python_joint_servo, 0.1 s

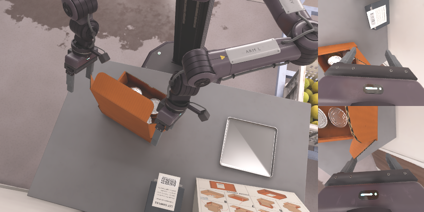R joints 117 40 -120 112 -63 -15 74, 559 -174 234, 50 -5 -86, 86 -7 51, 88. L joints 93 45 -91 99 -68 -19 40, 607 159 235, 50 -9 -86, 84 -17 51, 89. Torso joints 770. Base. Camera 833 269 1119, -32 -17 -93, -42 91 -2
right.servo_j([2.044, 0.693, -2.099, 1.946, -1.096, -0.260, 1.287])
right.gripper.move(0.088)
left.servo_j([1.621, 0.780, -1.590, 1.734, -1.181, -0.334, 0.697])
left.gripper.move(0.089)
torso.move(0.770)
base.move(0.000, 0.000, 0.000)

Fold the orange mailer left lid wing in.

right.servo_j([2.054, 0.671, -2.110, 1.960, -1.090, -0.263, 1.324])
left.servo_j([1.619, 0.778, -1.588, 1.760, -1.190, -0.344, 0.726])
